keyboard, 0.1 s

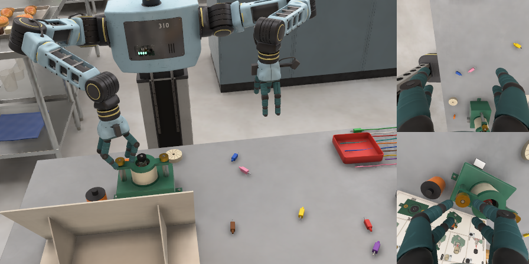R -266 722 923, 8 99 -15, 87 0 50, 33, tips 19 -24 131, 19 25 132, -19 24 131, -19 -24 131. L 169 649 1085, 0 100 0, 8 0 -100, 112, tips 19 66 131, 19 -66 131, -19 -66 131, -19 66 131. Base. Camera 885, -3 57 82, 100 6 0

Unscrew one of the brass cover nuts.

R> a3 f4 e9 x1
